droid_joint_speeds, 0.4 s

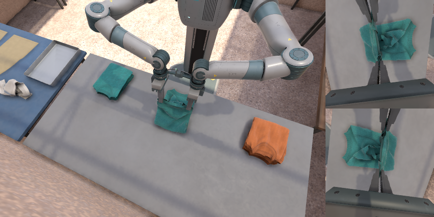R joints 100 27 -107 109 79 -71 -5, 623 -81 138, 27 4 -96, 96 -1 27, 6. L joints 94 28 -100 110 76 -76 -6, 621 78 134, 27 -5 -96, -96 -1 -27, 4. Torso joints 695. Base. Camera 1010 111 979, -37 -18 -91, -32 95 -6

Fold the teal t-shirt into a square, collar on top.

[-0.12, 0.01, -0.10, 0.35, -0.45, -0.05, 0.47, 0.94, -0.13, 0.04, -0.10, 0.33, -0.40, -0.02, 0.34, 1.00, 0.000, 0.000, 0.000, 0.000]
